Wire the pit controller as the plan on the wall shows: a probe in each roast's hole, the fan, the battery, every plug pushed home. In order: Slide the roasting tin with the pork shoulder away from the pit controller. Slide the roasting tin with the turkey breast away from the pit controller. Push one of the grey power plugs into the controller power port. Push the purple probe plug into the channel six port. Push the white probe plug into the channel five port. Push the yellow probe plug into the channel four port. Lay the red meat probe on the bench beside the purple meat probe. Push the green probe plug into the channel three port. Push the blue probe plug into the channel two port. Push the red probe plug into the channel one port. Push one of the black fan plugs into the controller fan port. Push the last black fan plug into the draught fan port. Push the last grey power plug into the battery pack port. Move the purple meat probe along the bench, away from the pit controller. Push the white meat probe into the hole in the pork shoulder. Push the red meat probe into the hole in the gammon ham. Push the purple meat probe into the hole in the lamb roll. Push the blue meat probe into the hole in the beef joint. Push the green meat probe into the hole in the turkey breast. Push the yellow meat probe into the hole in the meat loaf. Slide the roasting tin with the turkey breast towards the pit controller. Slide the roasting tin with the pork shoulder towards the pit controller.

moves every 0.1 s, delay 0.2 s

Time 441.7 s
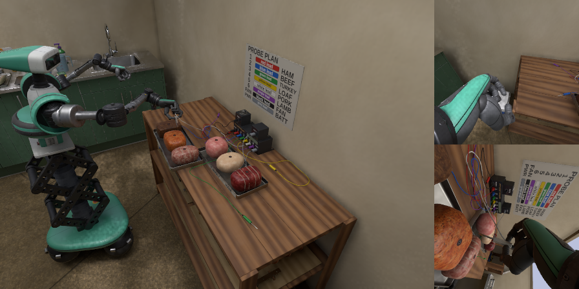C535 R441678567541546421590493543000t518536606i519557608m507545563r490543556l478542551e383641511 L344667681548581466446497416011t518471606i517434608m506456574r490460566l478460559e231667676

R494521497
R498514499
hold
R500500500500500500500
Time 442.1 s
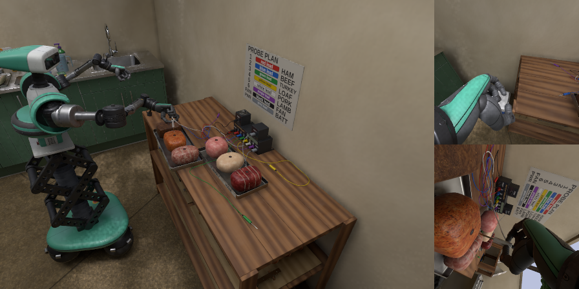C535 R438684565544540419589497546000t518536606i519557608m507545563r490543556l478542551e383644511 L344666681548581466446497416011t518471606i517434608m506456574r490460566l478460559e231667676

hold
hold
R501500498
R502501497
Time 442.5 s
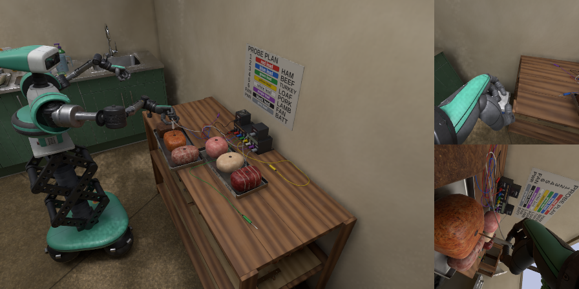C535 R438685565544540419589497546000t518536606i519557608m507545563r490543556l478542551e383644511 L344666681548581466446497416011t518471606i517434608m506456574r490460566l478460559e231667676

R502502497
R501503498
R500504499
R500505500
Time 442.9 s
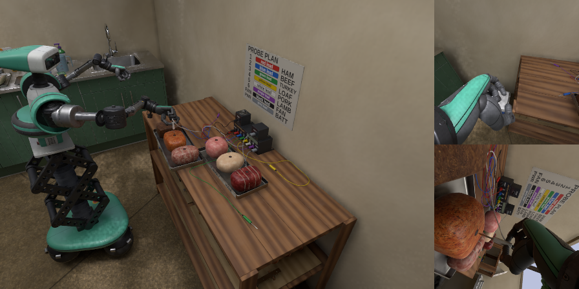C535 R438685564544540419589497546000t518536606i519557608m507545563r490543556l478542551e383644510 L344666681548581466446497416011t518471606i517434608m506456574r490460566l478460559e231667676

R500505500
R500505500
hold
hold
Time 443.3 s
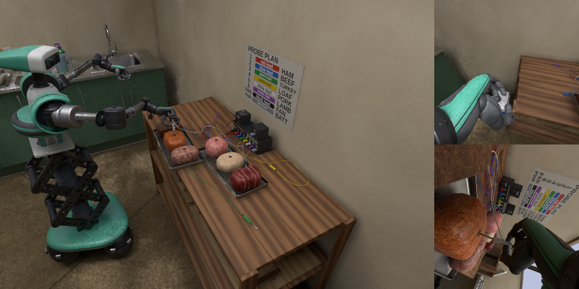C535 R438687564544540419589497546000t518536606i519557608m507545563r490543556l478542551e383645510 L344666681548581466446497416011t518471606i517434608m506456574r490460566l478460559e231667676

hold
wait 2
R499505500
R499511500
R500515500
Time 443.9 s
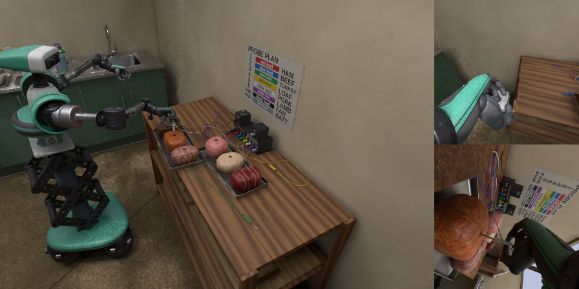C535 R438689564544540419589497546000t518536606i519557608m507545563r490543556l478542551e383645510 L344666681548581466446497416011t518471606i517434608m506456574r490460566l478460559e231667676

R500514500
R500516499
R500517499
R500520499
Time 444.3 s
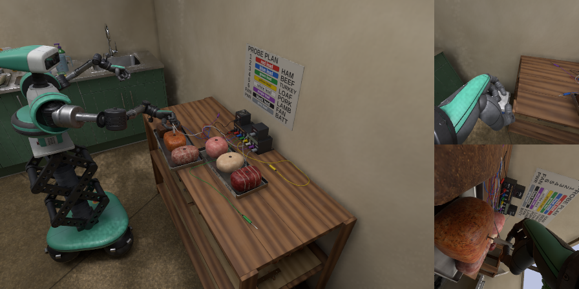C535 R438693564544540420589496546000t517536605i518557608m507545563r490543556l478542551e383647511 L343666681548581466446497416011t518471606i517434608m506456574r490460566l478460559e231667676

R501517499
R500511499
hold
R501505499e501497502
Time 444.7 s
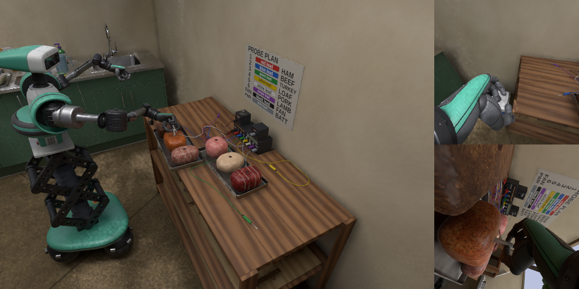C535 R438697564544540420589495546000t516536605i518557608m507545563r490543556l478542551e383649512 L343666681548581466446497416011t518471606i517434608m506456574r490460566l478460559e231667676

R500501499
R500500499
hold
hold
